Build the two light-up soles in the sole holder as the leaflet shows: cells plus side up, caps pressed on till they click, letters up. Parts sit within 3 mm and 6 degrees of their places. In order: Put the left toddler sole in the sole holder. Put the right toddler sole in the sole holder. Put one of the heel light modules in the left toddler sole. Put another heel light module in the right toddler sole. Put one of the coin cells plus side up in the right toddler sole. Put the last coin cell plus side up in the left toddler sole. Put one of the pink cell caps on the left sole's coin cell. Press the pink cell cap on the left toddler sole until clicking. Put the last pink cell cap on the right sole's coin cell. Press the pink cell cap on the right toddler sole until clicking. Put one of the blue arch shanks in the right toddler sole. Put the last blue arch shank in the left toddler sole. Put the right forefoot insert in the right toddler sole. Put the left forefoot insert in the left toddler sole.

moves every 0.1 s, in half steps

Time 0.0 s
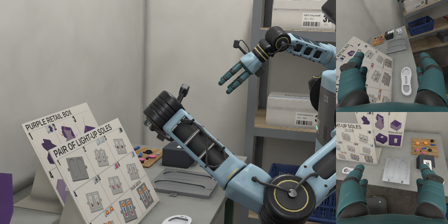C511 R551552647430571510516502599112t519434631i519566631m481566631r481434631e660537661 L504567542511537592590536474112t519566631i519434631m481434631r481566631e556582456

R502498499 L502500499
L498512504498500497500
L487562527487500492500
L479644560467502482500e480522561
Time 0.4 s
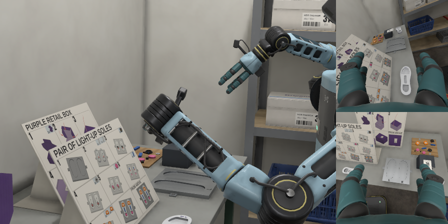C511 R551552647430571510516502599112t519434631i519566631m481566631r481434631e659537661 L503572544513540591590533473112t519566631i519434631m481434631r481566631e555582457

R502500499 L485732592445506475500e472532599
L509782605427512474500e472534621
L533772590422516480500e479526618
L542706558435516488500
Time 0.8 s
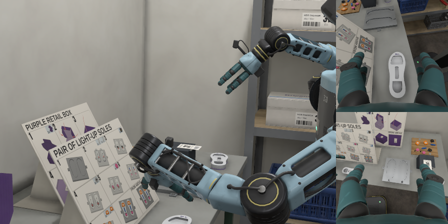C511 R550553647430571510516502599112t519434631i519566631m481566631r481434631e659537661 L504616560527567569591506459112t519566631i519434631m481434631r481566631e551588474

L533616525458510496500
L519550506
hold
R502498496
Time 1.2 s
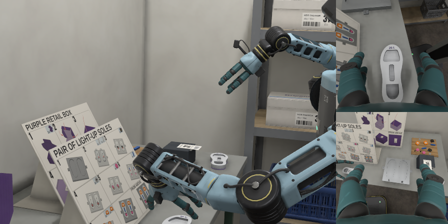C511 R551552647430571510516502599112t519434631i519566631m481566631r481434631e659537661 L507626562530575559589500455112t519566631i519434631m481434631r481566631e550589481

hold
hold
hold
hold
L502498496
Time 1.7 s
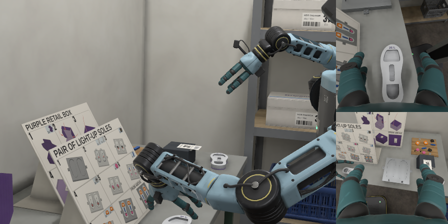C511 R551552647430571510516502599112t519434631i519566631m481566631r481434631e660537661 L507626562529575559590500455112t519566631i519434631m481434631r481566631e550589481

L502496496
hold
L502498496
hold
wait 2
